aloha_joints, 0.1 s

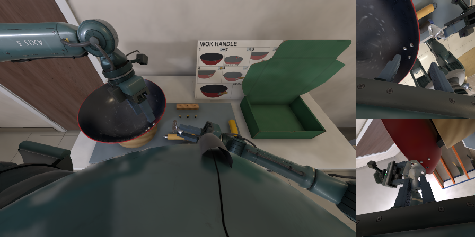R joints 34 39 -79 102 0 39 -24, 318 49 974, -3 97 25, -41 22 -89, 20. L joints 103 63 -100 130 -69 76 35, 312 167 1047, -16 -30 -94, -45 -83 34, 62. Torso joints 448. Base. Head 12 55. Camera 100 15 1365, 56 12 -82, 21 -98 0
[1.796, 1.096, -1.746, 2.264, -1.197, 1.318, 0.616, 0.56, 0.585, 0.672, -1.375, 1.779, -0.008, 0.687, -0.421, 0.19, 0.448, 0.000, 0.000, 0.000, 0.210, 0.961]

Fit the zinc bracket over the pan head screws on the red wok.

[1.796, 1.096, -1.747, 2.264, -1.198, 1.318, 0.616, 0.56, 0.454, 0.659, -1.326, 1.845, 0.130, 0.635, -0.372, 0.13, 0.448, 0.000, 0.000, 0.000, 0.210, 0.960]
